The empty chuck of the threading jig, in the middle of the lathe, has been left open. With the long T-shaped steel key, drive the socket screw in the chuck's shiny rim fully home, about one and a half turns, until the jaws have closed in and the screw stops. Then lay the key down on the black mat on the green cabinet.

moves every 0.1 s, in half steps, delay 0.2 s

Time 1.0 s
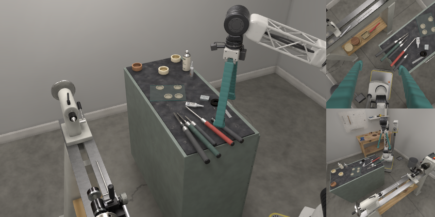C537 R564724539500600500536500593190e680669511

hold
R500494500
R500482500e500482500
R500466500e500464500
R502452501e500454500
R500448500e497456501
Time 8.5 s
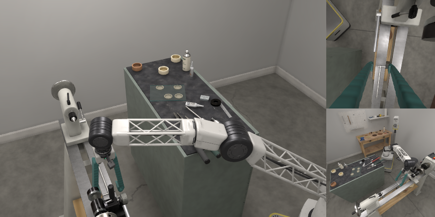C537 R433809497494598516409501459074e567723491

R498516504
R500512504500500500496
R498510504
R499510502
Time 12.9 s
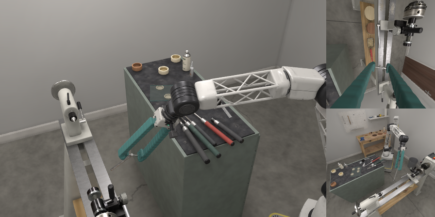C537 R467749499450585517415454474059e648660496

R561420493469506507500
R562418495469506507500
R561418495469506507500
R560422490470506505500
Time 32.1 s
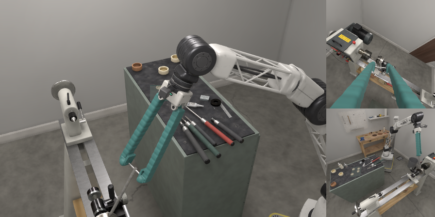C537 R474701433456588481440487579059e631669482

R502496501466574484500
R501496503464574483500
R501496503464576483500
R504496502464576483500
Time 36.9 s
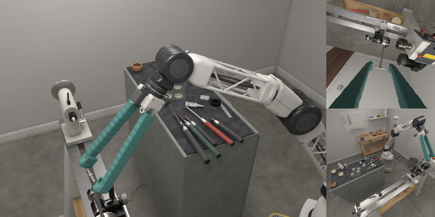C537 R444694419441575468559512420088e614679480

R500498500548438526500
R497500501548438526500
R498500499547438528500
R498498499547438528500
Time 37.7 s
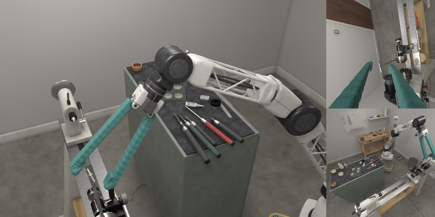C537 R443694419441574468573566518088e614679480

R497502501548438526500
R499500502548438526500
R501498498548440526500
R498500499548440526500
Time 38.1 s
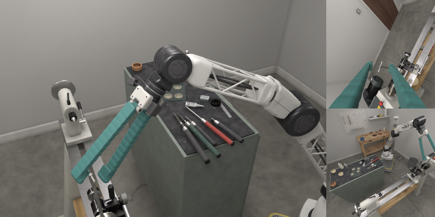C537 R443694419442574468541561568088e613680479

R498500499549438529500
R497500501549438529500
R500498500548438526500
R498500499546442525500
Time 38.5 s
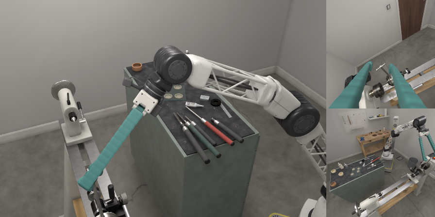C537 R443694419441574468493535593088e613680479

R498502499542446524500
R500496500532460517500
R497500501516480509500
hold
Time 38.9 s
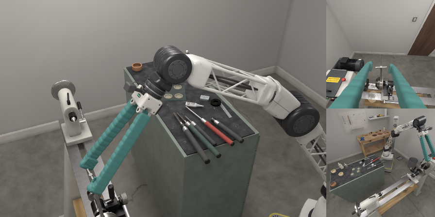C537 R442694418441574468455503589088e612681479

hold
hold
hold
R502498501
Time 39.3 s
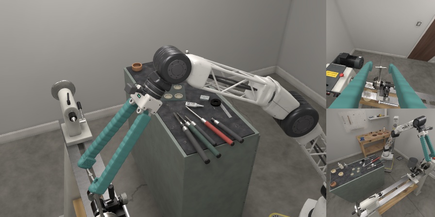C537 R442694418441574468453501588088e612681479

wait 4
R502498501
hold
hold
hold
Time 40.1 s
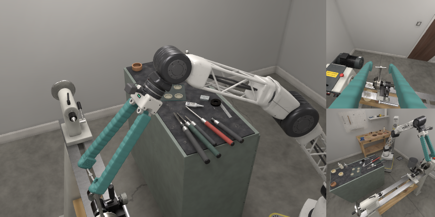C537 R442694418441574468453501588088e612680479

R500500504500494500480
R501500507498490499460
R500500506498492499460
R502498501500496500460
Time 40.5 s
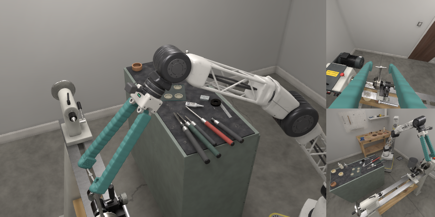C537 R442694419443574465450501587088e611681481

R503500499500500500460
R502500501500500500460
R500498500500500500460
R499500502500500500490
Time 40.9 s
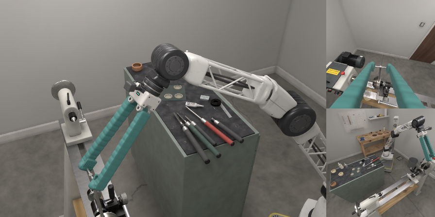C537 R443694419443574464448502586060e611681481

R500500500500500500490
R502500501500500500490
R500500500
R502500501
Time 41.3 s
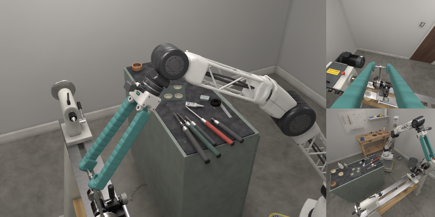C537 R442694419443574464448502586059e610681481

R508498506503500499500
R521498511503500497500
R538500518507500494500
R554502522509500493500
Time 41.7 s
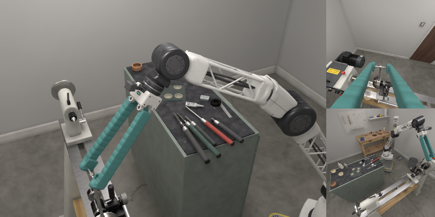C537 R444694420444575465448501586059e612680481

R565506527511500489500
R574510530512500487500
R576516531512502486500
R574520530513502488500
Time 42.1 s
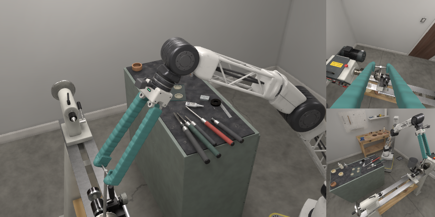C537 R457695425449581471449498586059e619675482

R567522527512502487500
R557522525509502489500
R542518519508502490500
R530512512505502493500
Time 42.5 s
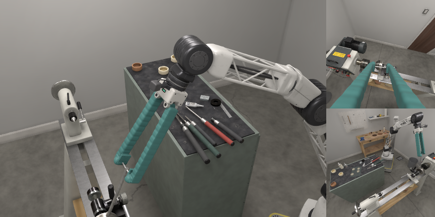C537 R471700431454586478450495586059e630669483

R515506506497512492500
R506498502489526491500
R500496500480540490500
R502496501473554487500
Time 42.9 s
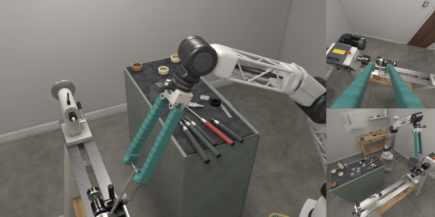C537 R475702433456588481458499591059e631669482

R502498501467566486500
R502498501464572483500
R502498501464576483500
R502498501464576483500
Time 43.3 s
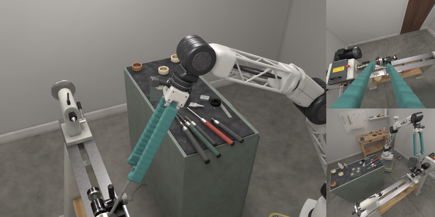C537 R475702433456588481502523597059e631669482

R502498501464576483500
R502498501464576483500
R502498501464576483500
R502498501462576482500
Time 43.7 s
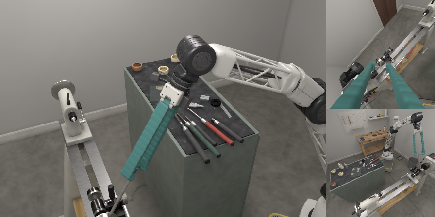C537 R474701433456588480554543572059e631669482

R502498501462576482500
R504498502462576482500
R503498499465576481500
R503498499463576480500
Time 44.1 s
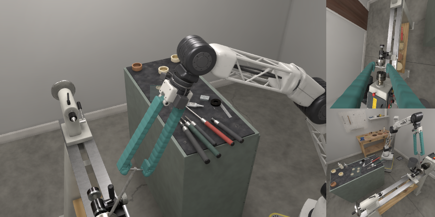C537 R474702433456588480586548519059e632668483

R503498499463576480500
R504498502462576482500
R502498501462576482500
R502498501464572483500
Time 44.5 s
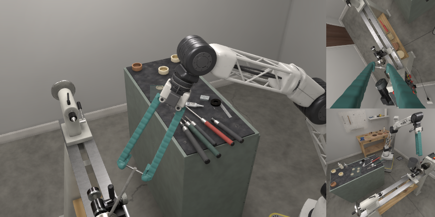C537 R474701433456588481585533459059e631669482

R503498499467566484500
R503498499473554487500
R503498499480540490500
R496494498485524494500
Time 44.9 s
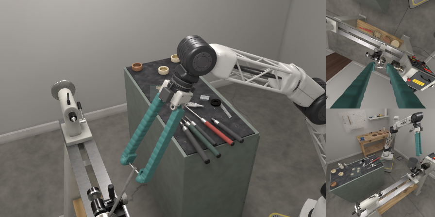C537 R474701433456588481557511419059e631669482

R489490495491510501500
R475484488493502506500
R460478481492500510500
R445476475488498513500
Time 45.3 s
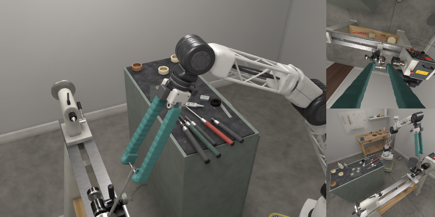C537 R472700432455587480548504413059e629670482

R434476471488498514500
R429478469487498516500
R427484468487498516500
R430490469487500516500
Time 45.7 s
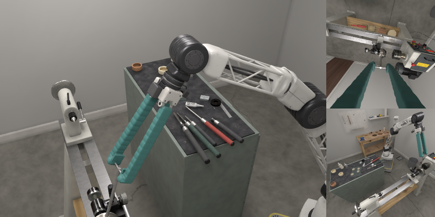C537 R459695426448581473549502413059e622674481

R436494472488500514500
R450498480491500511500
R465500486494500508529
R480500492
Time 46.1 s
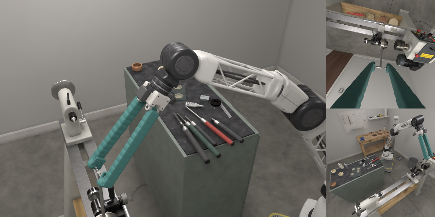C537 R446694420442574467550500413059e619676482

hold
hold
hold
hold
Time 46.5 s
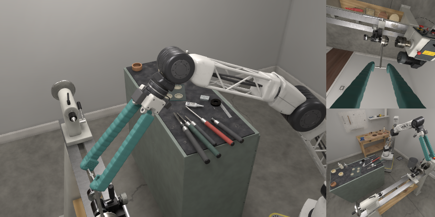C537 R444694419440572466549500413075e618676482

hold
R500500500508488506500
R500500500525470517500
R500500500538454524500
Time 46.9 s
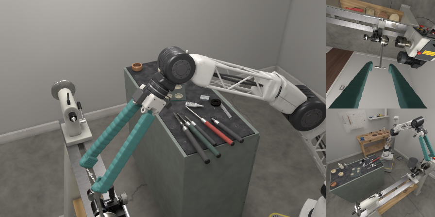C537 R444694419440572466552503415088e619676482

R501496498545444527500
R497502501550442527500
R498502499551440528500
R500498500551440529500
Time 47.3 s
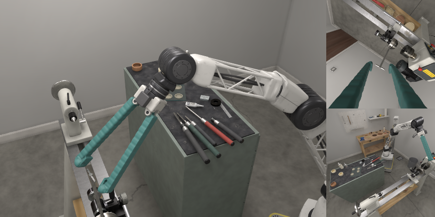C537 R443694419440572466575537446088e619675482

R499498502549440529500
R500498500549440529500
R497500501549440529500
R498500499549442529500
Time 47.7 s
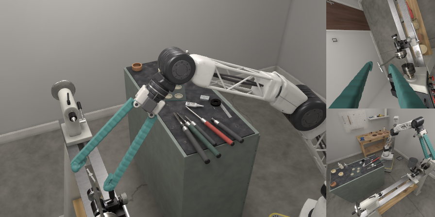C537 R443694419440572466577564499088e619676482

R500498500549442529500
R501500498551440529500
R498500499551440529500
R498500499549440529500
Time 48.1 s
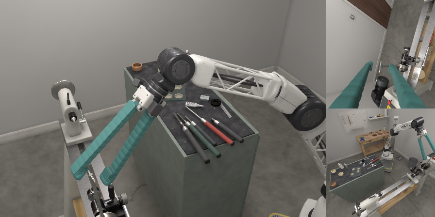C537 R443694419440572465551568553088e619676482

R500500500550442527500
R499500502549442529500
R500498500551440529500
R499498502551440529500
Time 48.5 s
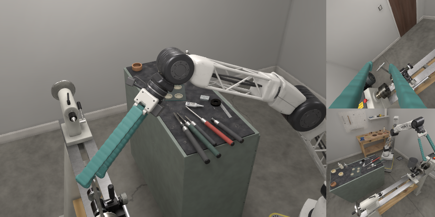C537 R443694418440572465507548587088e618676482

R499500497549442529500
R498500499546446525500
R500498500538454522500
R498502499523474514500
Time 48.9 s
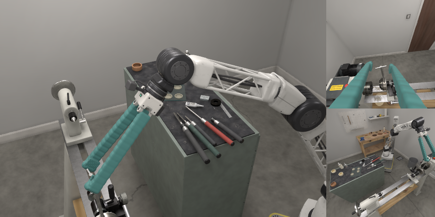C537 R443694418440572466462512592088e618676481

hold
hold
hold
R501498503500500500500
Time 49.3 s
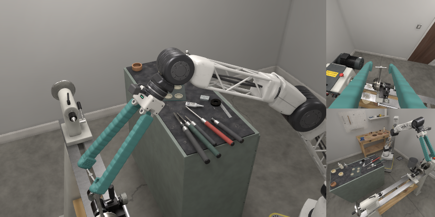C537 R442694418439572466451500587088e618676481

hold
R500498500500500500480
R502500501498496499500
R502500505498490499500
R501498507496488498500
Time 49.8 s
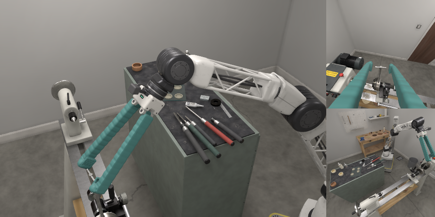C537 R442694418440572465451500587088e618676482

hold
hold
R502500501500500500460
R499500502500500500460
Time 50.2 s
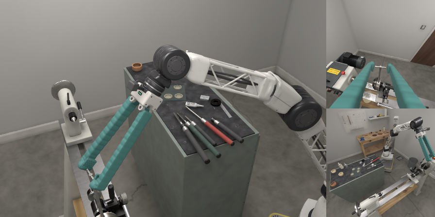C537 R442694419442572461446502584068e615678484

R500500500500500500460
R500500500500500500490
R502500501500500500490
R500500500500500500490
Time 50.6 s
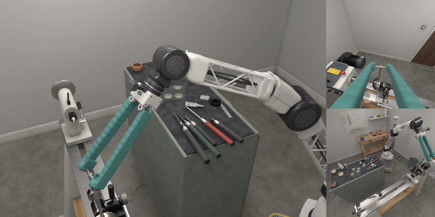C537 R442694419442572461446502584059e615677484

hold
R506500502503500499500
R517498507503500497500
R533500516507500494500
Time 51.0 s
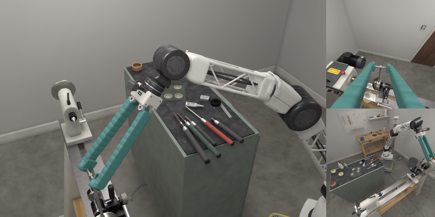C537 R443694419442572461446502584059e615678484

R547500522509500493500
R560504527513500490500
R570508531513500488500
R575514533514502486500
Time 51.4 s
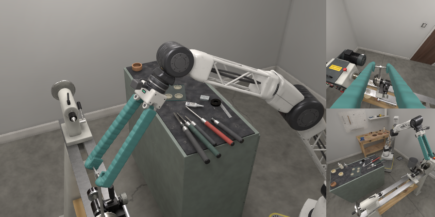C537 R450694422445576465446499584059e620675483

R576518531517502485500
R571522527516502487500
R561522525514502486500
R547520522509502489500
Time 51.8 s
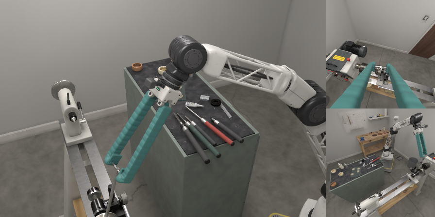C537 R465697429451583474446495584059e629670483

R533516516506502490500
R520508508501508492500
R507502503492518493500
R502498501484534491500
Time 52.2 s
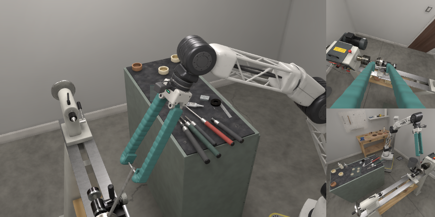C537 R474701433456587480448493585059e632668482

R502498501477546488500
R503498499471560486500
R502498501467568484500
R502498501464572483500
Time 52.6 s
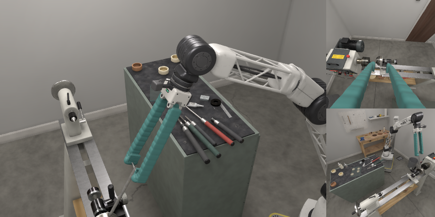C537 R475702433457588481473508596059e631669482

R502498501464574483500
R502498501464576483500
R502498501464576483500
R502498501464576483500
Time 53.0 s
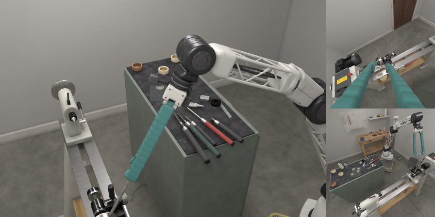C537 R475702433457588480526533591059e631669482

R502498501464576483500
R502498501466572484500
R502498501467566484500
R502498501473558487500
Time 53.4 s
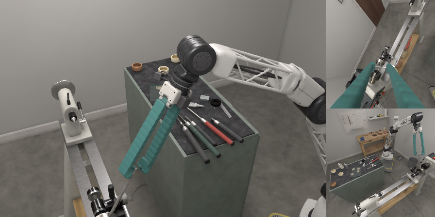C537 R475701433456588480571547552059e632668483

R502498501479544489500
R503498499486530492500
R502498501493516495500
hold
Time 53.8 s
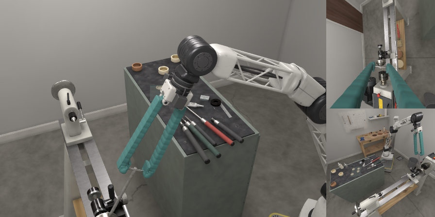C537 R474702433456588481587547513059e632668482

hold
R502498501495508496500
R502498501492516494500
R503498499490520494500
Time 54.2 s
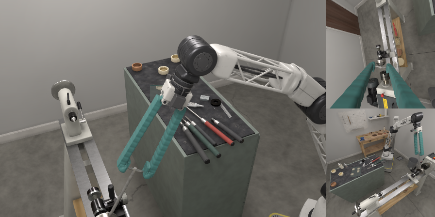C537 R474701433456588481588546508059e631668482

R503498499490520494500
R503498499490522494500
R502498501490522494500
R504498502490520494500
